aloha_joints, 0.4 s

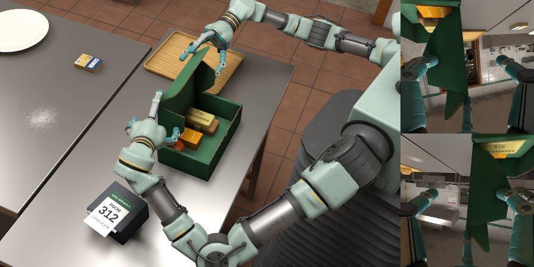R joints 66 18 -49 75 -93 73 45, 598 74 1084, 3 94 -33, -90 17 39, 116, tips 0 -66 147, 58 33 147, -57 33 147. L joints 33 56 -5 94 -92 84 42, 542 316 1085, 46 -83 -32, 74 56 -38, 116, tips 0 66 147, 57 -33 146, -57 -33 147. Torso joints 370. Base. Camera -50 920 2019, 38 -52 -77, -79 -62 3
[0.574, 0.969, -0.092, 1.644, -1.598, 1.466, 0.741, 0.82, 0.000, 0.066, 0.147, 0.057, -0.033, 0.146, -0.057, -0.033, 0.147, 1.156, 0.310, -0.850, 1.309, -1.618, 1.266, 0.792, 0.82, 0.000, -0.066, 0.147, 0.058, 0.033, 0.147, -0.057, 0.033, 0.147, 0.370, 0.000, 0.000, 0.000]

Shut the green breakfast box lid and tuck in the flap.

[0.472, 0.954, -0.014, 1.696, -1.535, 1.440, 0.526, 0.82, 0.000, 0.066, 0.147, 0.056, -0.034, 0.147, -0.057, -0.033, 0.147, 1.099, 0.330, -0.822, 1.377, -1.580, 1.250, 0.587, 0.81, 0.000, -0.066, 0.147, 0.055, 0.035, 0.147, -0.057, 0.033, 0.147, 0.370, 0.000, 0.000, 0.000]
